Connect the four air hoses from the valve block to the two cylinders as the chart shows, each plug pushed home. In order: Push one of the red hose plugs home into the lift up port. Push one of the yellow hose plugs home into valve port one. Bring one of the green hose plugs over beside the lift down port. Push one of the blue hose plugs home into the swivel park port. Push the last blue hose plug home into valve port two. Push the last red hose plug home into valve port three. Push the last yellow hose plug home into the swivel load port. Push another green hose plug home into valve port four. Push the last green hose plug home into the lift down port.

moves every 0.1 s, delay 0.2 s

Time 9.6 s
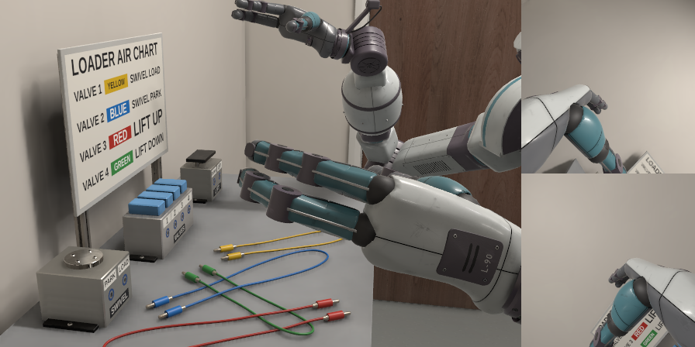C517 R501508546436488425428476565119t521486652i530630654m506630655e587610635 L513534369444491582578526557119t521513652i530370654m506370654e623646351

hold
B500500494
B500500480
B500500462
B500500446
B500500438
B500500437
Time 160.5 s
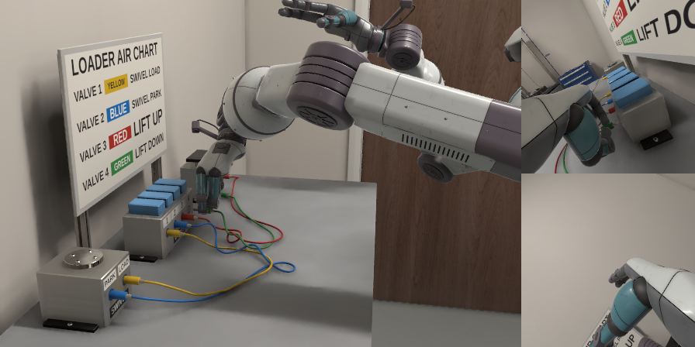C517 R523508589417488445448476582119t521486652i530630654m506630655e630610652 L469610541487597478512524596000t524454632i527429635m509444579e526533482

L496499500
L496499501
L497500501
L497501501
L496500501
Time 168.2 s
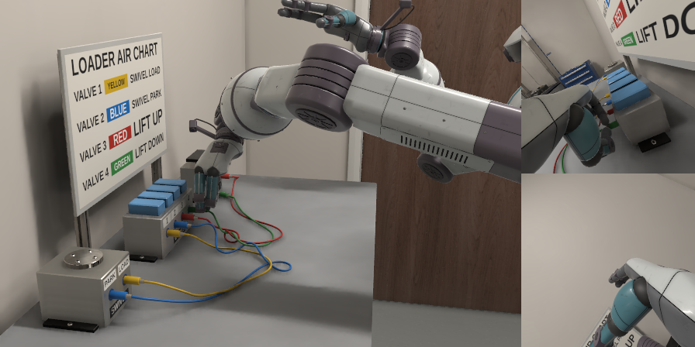C517 R523508589418488445448477582119t521486652i530630654m506630655e630610652 L468610541487597478511524597002t524457633i527425634m509445588e526534483

L507478503t500501500i500499500e508478503
L517470501i500498500e509470498
L526466500e511464493
L531471506503502501500e506473489
L529478515507505502500e501484485
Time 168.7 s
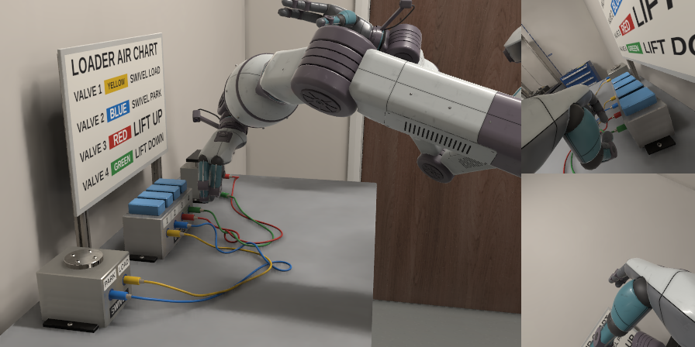C517 R523508589418488445448477582119t521486652i530630654m506630655e630610652 L471602541487597478511524597010t524463633i526420635m509446593e529525483

L522489520511506505500e493500481
L515497522514506507500e491505480
L510502523516507508500
L509503525516507508500
L512508535512509505500e496511501
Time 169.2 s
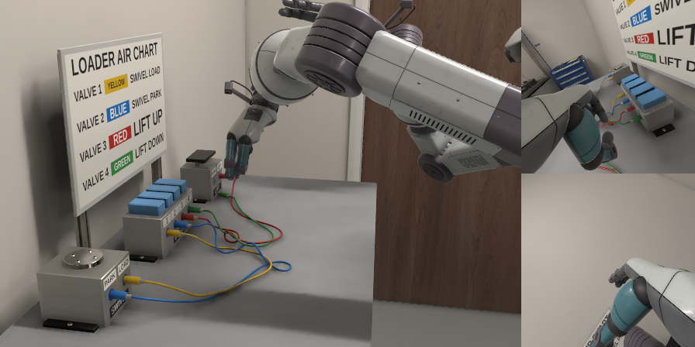C517 R523508589418488445448476582119t521486652i530630654m506630655e630610652 L484593550478597493518511598010t524463633i526420635m509446593e529519475

L513513544507511501500e492532513
L511517546499512496500e493546527
L508518541493510492500e502538538
L507518536491509489500
L507516533491508489500
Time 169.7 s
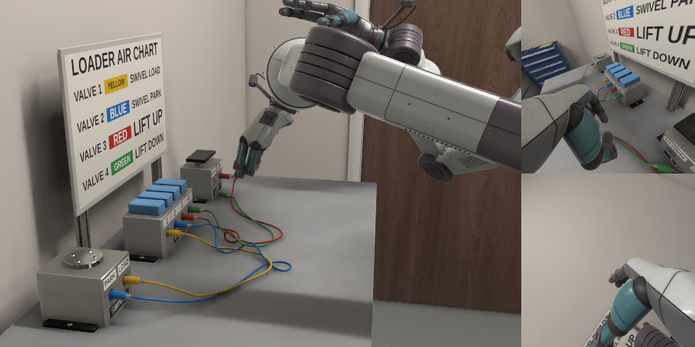C517 R523508589417488445449476582119t521486652i530630654m506630655e630610652 L489597569474596513534497594010t524463633i526420635m509446593e526529479

L506513527494506493500
L505511520498504496500
L502507510
hold
hold
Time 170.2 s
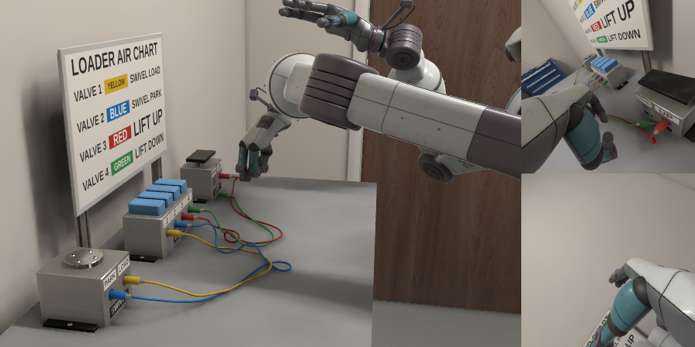C517 R523508590417488445449477582119t521486652i530630654m506630655e630610652 L493605584490600502545502589010t524463633i526420635m509446593e532538498

L500499500
hold
hold
hold
hold
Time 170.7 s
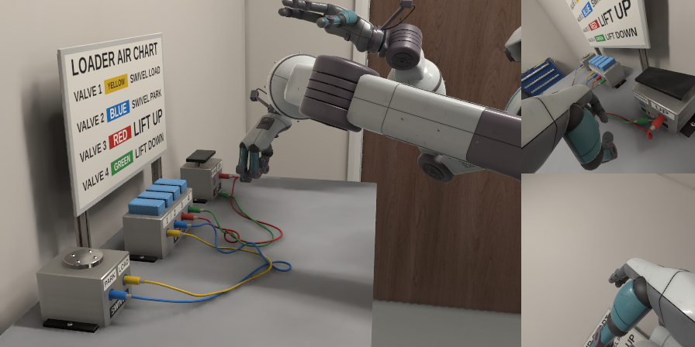C517 R523508589417488445448476582119t521486652i530630654m506630655e630610652 L493606585491600503545502589010t524463633i526420635m509446593e532539498

Re500499500 L494503502502502504500e496507495
L487506504504504508500e493512491
L484508504506505511500e491512488
L484508505508506513500e490510484
L485508505509506514500e488517481
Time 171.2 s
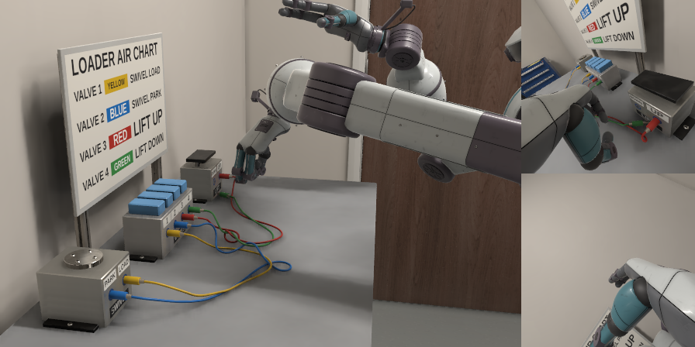C517 R523508589417488445448476582119t521486652i530630654m506630655e631610652 L489607586484598507549502587010t524463633i526420635m509446593e531541497

L485509504509506514500e488521483
L485511504509505513500e489524483
L486513504508505511500e490528484
L487516505506504508500e493529490
L488517505504502506500e497522496
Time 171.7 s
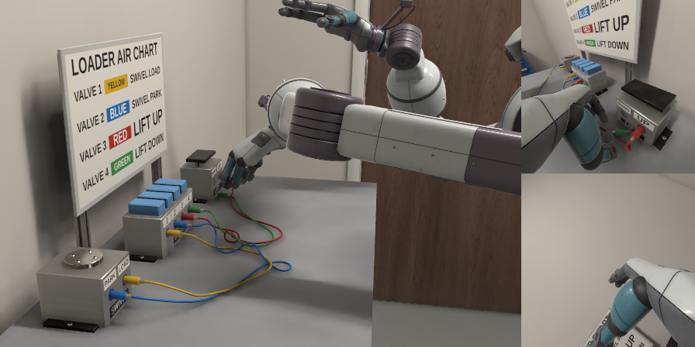C517 R523508589418488445448476582119t521486652i530630654m506630655e631610652 L480611589463590524557502582010t524463633i526420635m509446593e525550489

L492516505
L496514503
L498508501
hold
hold
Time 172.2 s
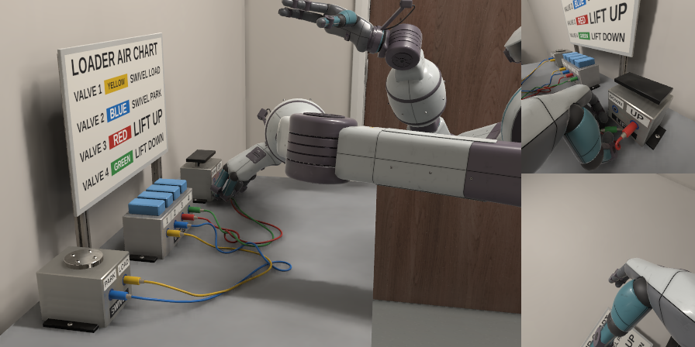C517 R523508589417488445448476582119t521486652i530630654m506630655e630610653 L476619592458586529559502581010t524464633i526420635m509446593e524560487

L500501500
Lt499495500i500503500
Lt499494500i500505500
hold
Li501505500
Lt500498500i501505500
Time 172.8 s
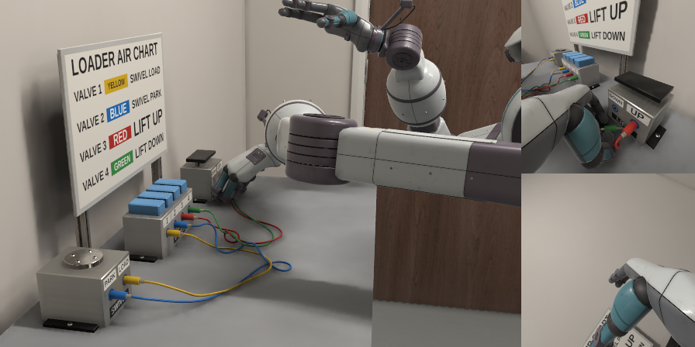C517 R523508589417488445448476582119t521486652i530630654m506630655e630610652 L476619592458586529559502581007t524462634i526422635m509446593e524560487

Lt500497500i501505500
Lt500502500i501505500
Lt500499499i500501499m500500499
Lt500495498i500504498m500500497
Lt501491497i501506497m500501496
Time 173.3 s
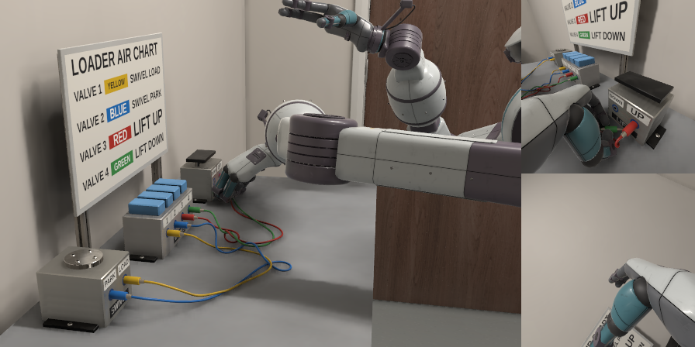C517 R523508589418488445448476582119t521486652i530630654m506630655e630610652 L476619592458586529559502581001t525459634i527429636m509446593e524560487

Lt500490496i501508496m500501496
Lt500491496m500500496
Lm500500496
Lm500500496
L500499500m500500496
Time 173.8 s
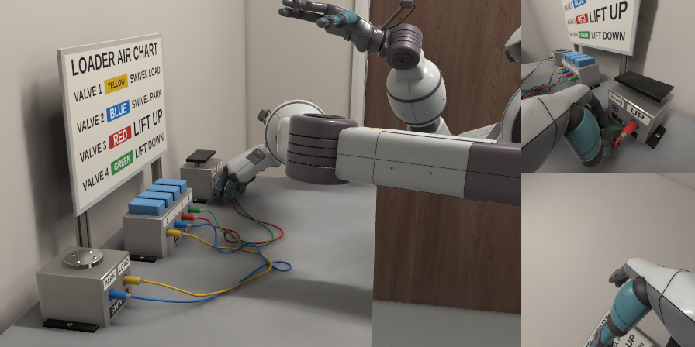C517 R523508589418488445448476582119t521486652i530630654m506630655e630610652 L476619592458586529559502581000t525458633i527430635m509446588e524560487

L501497500t500491496m500500496
L502494499t500492497i501507497m500500496
L504492499t500495498i501504498m500500496
L504492499t500496499m500499497
Li501504498m500498499
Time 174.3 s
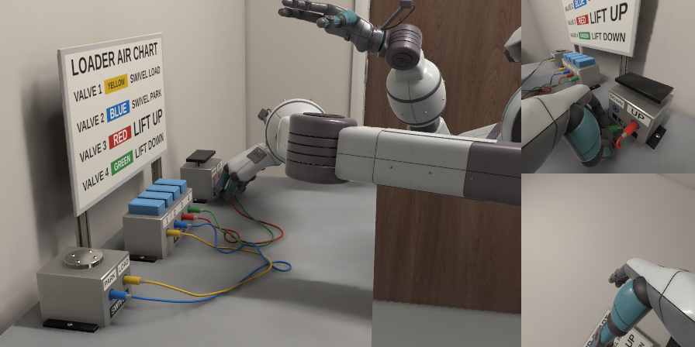C517 R523508589418488445448476582119t521486652i530630654m506630655e630610652 L476618591458586529559502581000t525457633i527430635m509446582e524560487

hold
hold
L508498499500499500500
L516496497500497500500
L522496496500491500500
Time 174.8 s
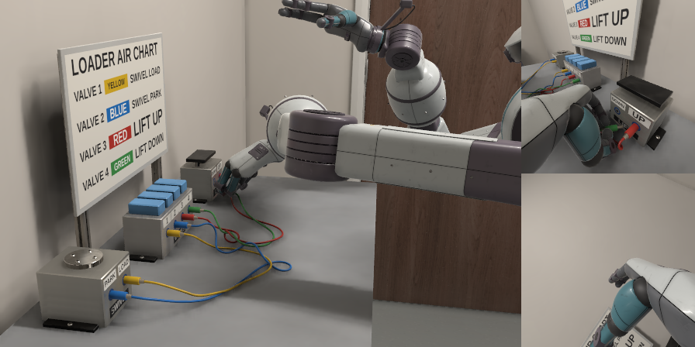C517 R523508589417488445448476582119t521486652i530630654m506630655e630610652 L477616591458586529559502581000t525457633i527430635m509444580e524558486

L524499495500485500500t500495498i501505498
L526504496500482499500t500495497m500500499
L525507496499481499500t500494497i501506497e511503522
L520511497499484499500t500493496i501507496e511494521
L513511497499488500500t500494497i501506497e509491517
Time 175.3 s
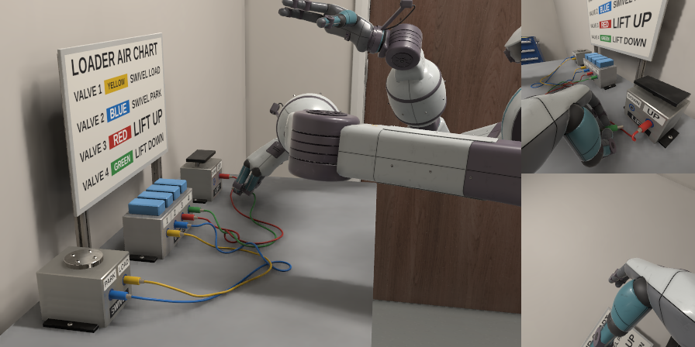C517 R523508589417488445448476582119t521486652i530630654m506630655e630610652 L488615589453586521543501590000t525457633i528430636m509444580e526560491

L506508498500493500500t500498499i500502499e505495509
Lt500501500i500499500
hold
Lt500501500i500499500
Lt500502500i500498500
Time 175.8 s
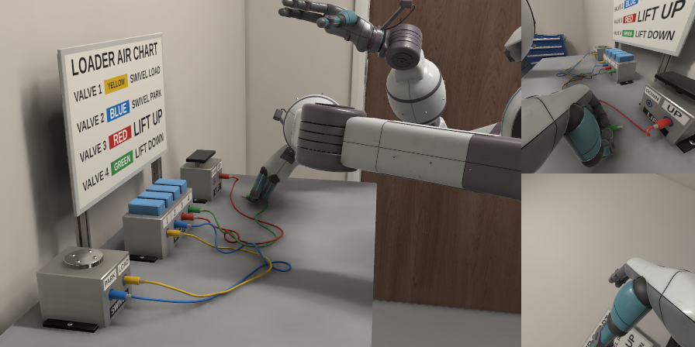C517 R523508589417488445448476582119t521486652i530630654m506630655e630610652 L494619587450586513526501596000t525457633i527430636m509444579e529558498

Lt500504500i500497500
Lt500507500i499492500m500501504
Lt500505500m500500507
Lt499502500m500500507
Lt499499500m500500508
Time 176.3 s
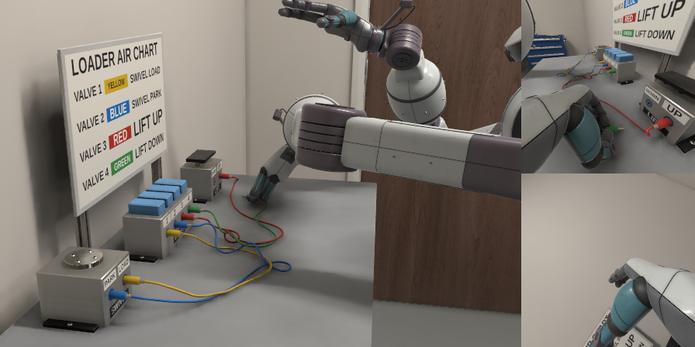C517 R523508589418488445448476582119t521486652i530630654m506630655e630610652 L494619587451586513527501596006t525461633i527426636m509444579e529558498

Li500500499m500500506
Lm500501506
hold
L500499500
L502494499499501498500
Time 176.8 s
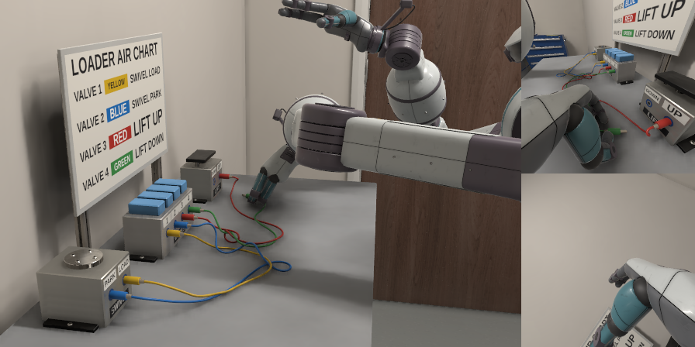C517 R523508589418488445448476582119t521486652i530630654m506630655e630610652 L494619587451586513527501596009t524463633i526421635m509445591e529558498

L503487499498502496500e500488498
L502484499498504493500e499485497
L502485499497505489500
L501486499495506486500
L500487499494507485500e501487499
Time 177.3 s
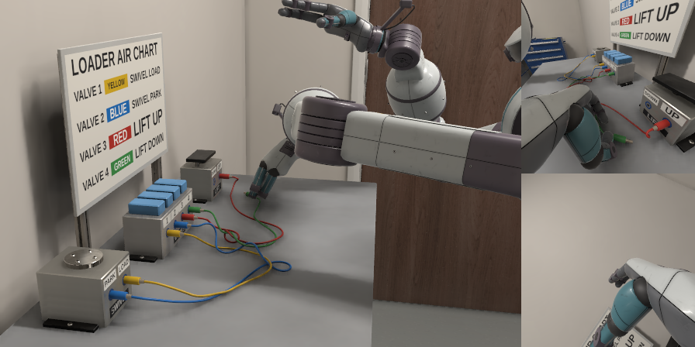C517 R523508589418488445448476582119t521486652i530630654m506630655e631610652 L495615587456589512530501596009t524463633i526421635m509446593e529554497

L500486499494507486500e502485499
L501486499495507487500e503483502
L501487499495506487500e504484503
L501488499495505489500e505484504
L501493500497504494500
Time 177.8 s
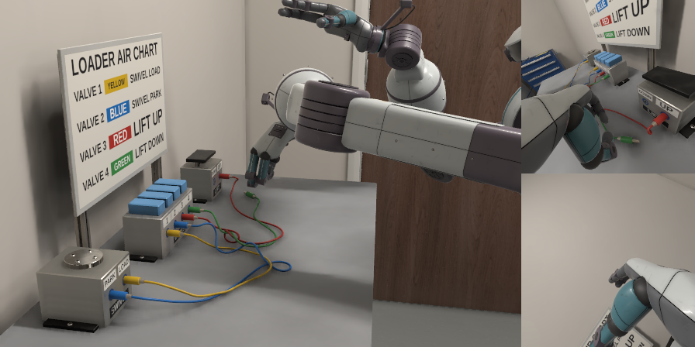C517 R523508589418488445448476582119t521486652i530630654m506630655e631610652 L496608586480598507541502591009t524463633i526421635m509446593e530547496

L500496501499502498500
hold
hold
hold
L499501501500505500500
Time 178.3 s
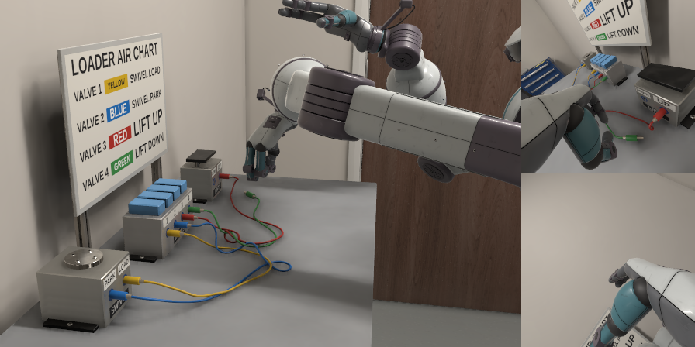C517 R523508589418488445448476582119t521486652i530630654m506630655e631610652 L497605586491600503546501589009t524463633i526421635m509446593e531543498

L497501503500511500500
L497500504500515501500
L497500504500517501500
L497500504500518500500
L496500503500518500500
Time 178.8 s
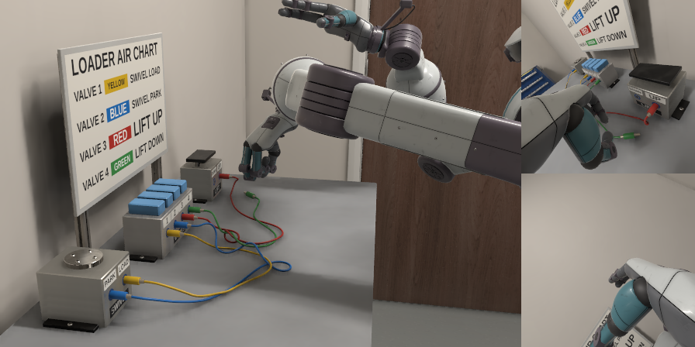C517 R523508589418488445448476582119t521486652i530630654m506630655e631610652 L496605587491600504560502580009t524463633i526421635m509446593e530541496

L497500504500516500500
L498500504500513500500e495502489
L498500503501508500500e495506492
hold
L500500500
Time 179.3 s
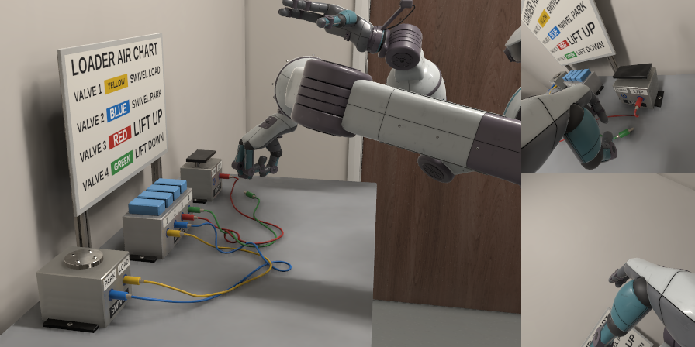C517 R523508589418488445448476582119t521486652i530630654m506630655e631610652 L495605589492600506580503560009t524463633i526421635m509446593e528539490

hold
hold
hold
hold
L496508504
L493516509e501518511
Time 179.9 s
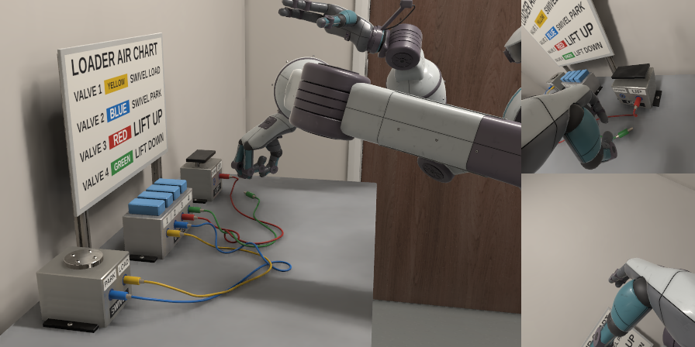C517 R523508589417488445448476582119t521486652i530630654m506630655e630610653 L495605589492600507580502560009t524463633i526421635m509446593e527540489

L493522510500499500500e500528511
L495522507e499527507
L497519502e499517504
L499515500500500501500
L500512500
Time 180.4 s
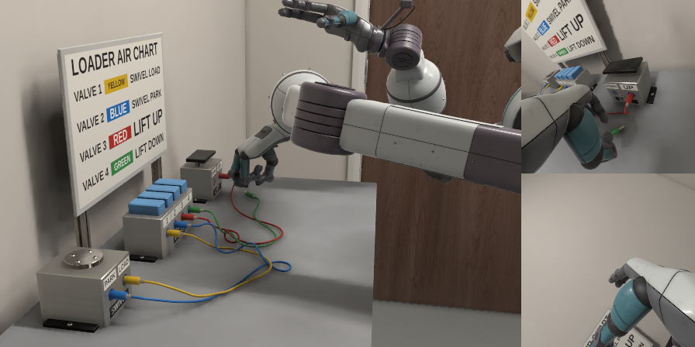C517 R523508589417488445448477582119t521486652i530630654m506630655e630610652 L492613593493600506580502560009t524463633i526421635m509446593e527549493

L500510501
L500508501
L500508500
hold
hold
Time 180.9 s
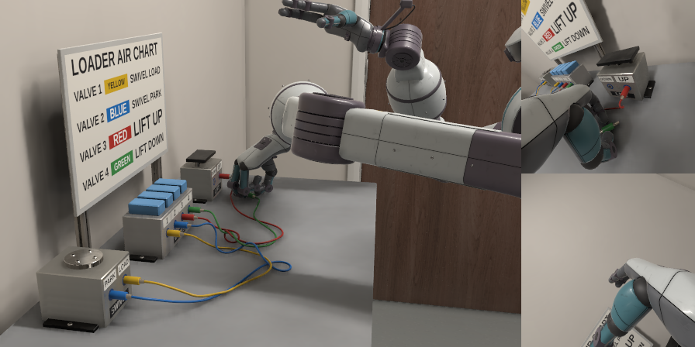C517 R523508589417488445448476582119t521486652i530630654m506630655e631610652 L492619593492600506580503560009t524463633i526421635m509446593e527553493

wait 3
L499503500i500501501
Lt500496501i500504501
hold
Li500505500
L500504500t500497500i501505500
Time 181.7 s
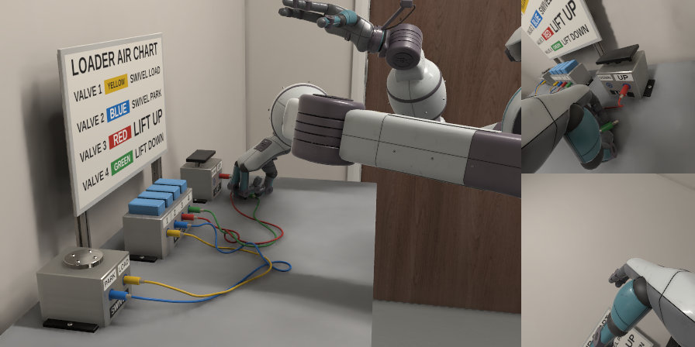C517 R524508589418488445448476582119t521486652i530630654m506630655e631610652 L492620593492599506580503560008t524462633i526422635m509446593e527553493

Li501505500
Lt500498500i501505500
Lt500501500i500501500
Lt500499499i500502498m500500498
Lt501496498i501504497m500501496
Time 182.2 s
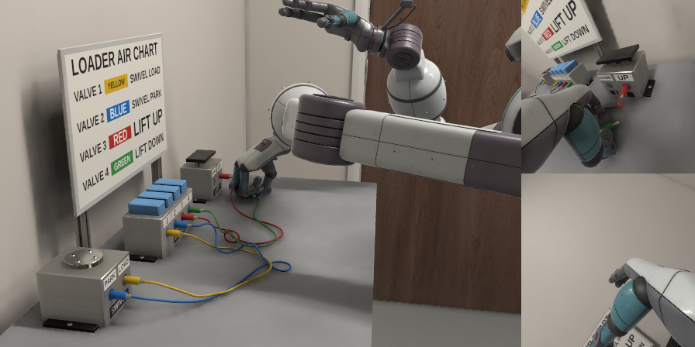C517 R524508589418488445448476582119t521486652i530630654m506630655e631610652 L492620593492599506580503560000t524458633i527428635m509446593e527553493

L500502500t501495498i501505498
L500498500t501494498i501506498m500500496
L500493500m500500496
L500488500t501494498m500500496
L500485500i501506498m500500496
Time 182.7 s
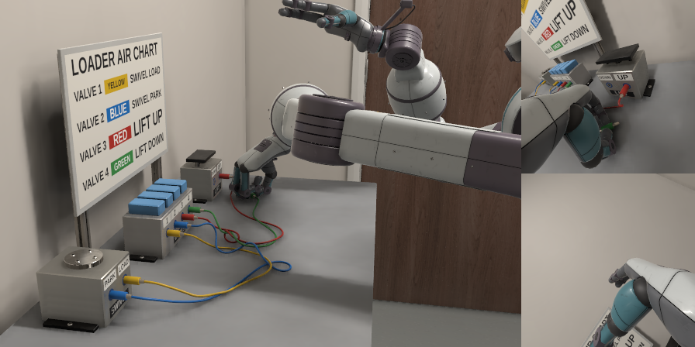C517 R523508589417488445448476582119t521486652i530630654m506630655e631610652 L492620593492600506580503560000t524457632i528430635m509447588e527553493

L500483500m500500496
L500481500
L500482500t501493498m500500496
L500486500
L500492500
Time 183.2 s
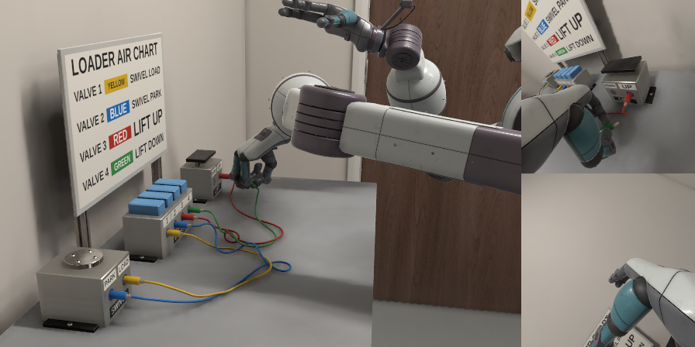C517 R523508589418488445448476582119t521486652i530630654m506630655e631610652 L492612593492599506580503560000t524457632i528430635m509446582e527549493

Li501506497m500498499
hold
hold
L501498497503496500500t502489495i502511494m500500501
L503497495507491500500t502482491i503517490
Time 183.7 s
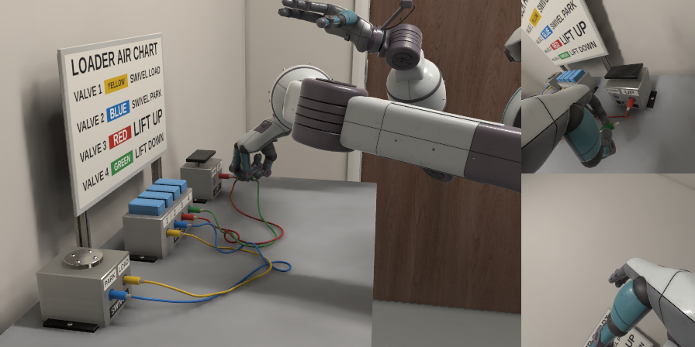C517 R523508589418488445448476582119t521486652i530630654m506630655e631610652 L492608593492600506580503560000t524457633i528430635m509444579e528547493

L504496493510489501500t503481490i504518489
L504497493512489503500t503480489i503519488m500500499
L504497494513489505500t504480490
L504498494513488506500
L505498494511487504500
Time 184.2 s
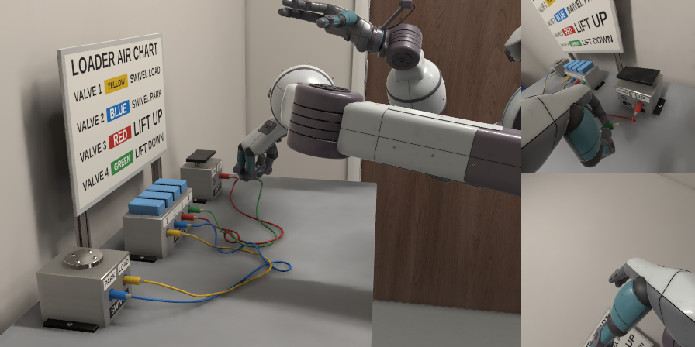C517 R523508589418488445448476582119t521486652i530630654m506630655e631610652 L493607591487597520569494572000t524456632i528431635m509445579e525548487

L504498494510486502500
L501498495509486499500e498501496
L499499494507485495500e499496496
L496500495506485492500e500497499
L494501498505486491500e501498501
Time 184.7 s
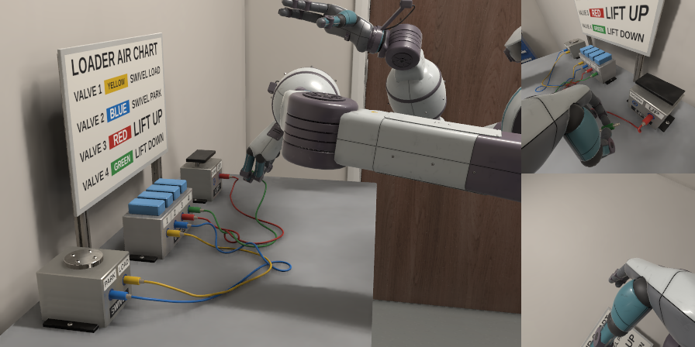C517 R523508589418488445448476582119t521486652i530630654m506630655e631610652 L494605588476591534550482584000t524455633i528431635m509445579e523551482

L492502500504488488500e502495504
L492503500502491485500e502499505
L491502500502493483500e502499505
L492503501503494483500e502499506
L492503501504493486500e501501503
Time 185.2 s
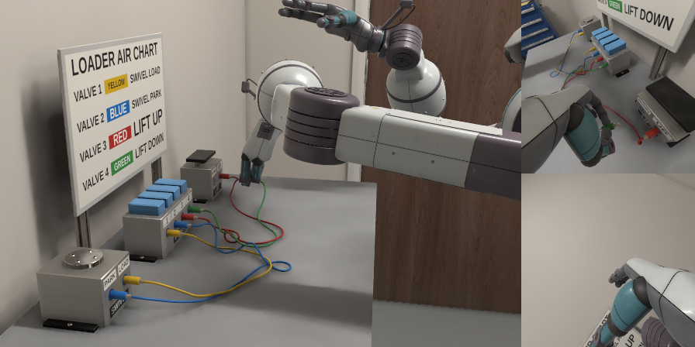C517 R523508589417488445448477582119t521486652i530630654m506630655e630610653 L491606588487592536525467591000t524455633i528431635m509445579e523549483

L491504501505492490500e499508501
L483507502504494495500e500509503
L476508504e503506510
L477506505e505503512
L482503504
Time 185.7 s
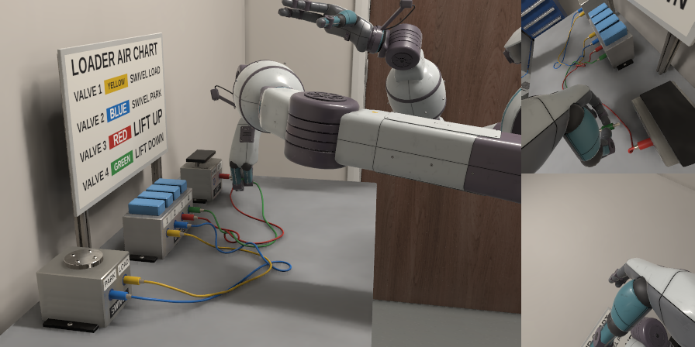C517 R523508589417488445448476582119t521486652i530630654m506630655e630610653 L485609589500591542508458590000t524455633i528431635m509445579e524551485

L490500502
hold
hold
L500500500
hold
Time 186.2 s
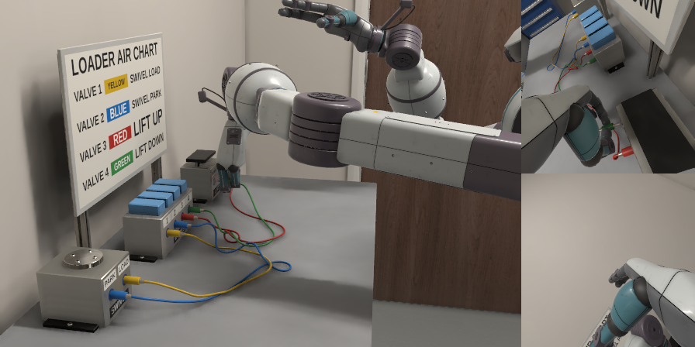C517 R523508589418488445448476582119t521486652i530630654m506630655e630610652 L479610590500591542508458590000t524455633i528431635m509445579e525552489

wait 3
L498500501500498499500
L496500501500497499500t505480490i503519488
L496501502500497498500
L496501502500497498500
L496500501
